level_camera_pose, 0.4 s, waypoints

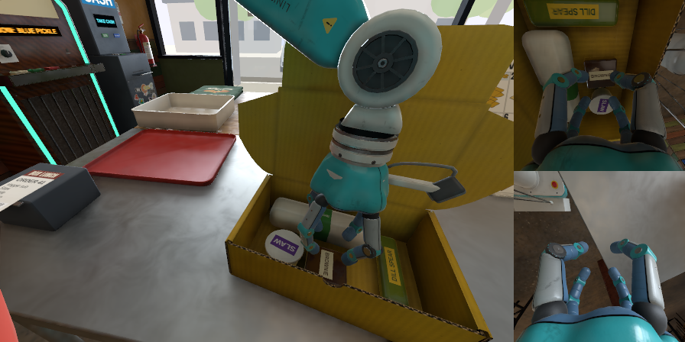R 379 127 -12, 3 98 22, 98 -8 19, 46, tips 0 -30 123, 29 0 123, 0 29 123, -30 0 123. L 104 232 175, -4 99 -10, 39 -8 -92, 45, tips 0 29 124, 29 0 124, 0 -29 123, -29 0 123. Base. Head 34 34. Camera 301, 0 56 83, 100 0 0
R595532247503598522598492519046t500500500i500500500m500500500r500500500 L526558294496599490539492408045t500500500i500500500m500500500r500500500 B500500500 E500500

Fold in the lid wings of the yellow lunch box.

L523545295500600500539500408045
